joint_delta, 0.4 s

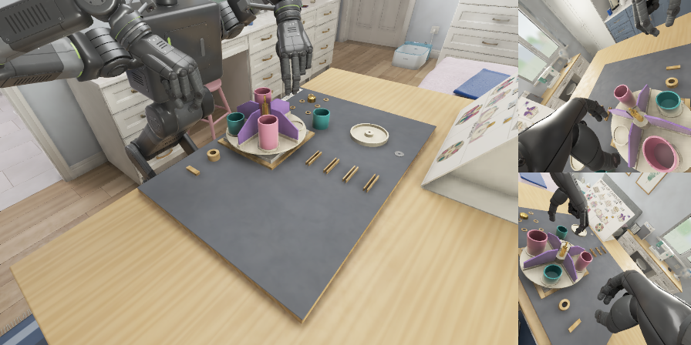R joints 136 75 -100 133 -83 73 -143, 367 -202 1076, 0 0 -100, 91 41 0, 15, tips 15 32 124, 24 62 125, 7 62 126, -10 41 66, -21 39 59. L joints 136 33 -113 115 96 -49 41, 440 59 1045, 3 1 -100, -74 67 -1, 67, tips 15 -6 124, 23 -88 126, 6 -88 125, -10 -40 64, -21 -39 59. Torso joints 235. Base. Camera 839 -500 1341, -51 55 -66, 76 65 -5

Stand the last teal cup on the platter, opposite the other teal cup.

R500501500500501501499501t500500500i500500500m500500500r500500500l500500499 L457570424476419523527501t500501500i500500500m500500500r500500502l500500500 B500500500
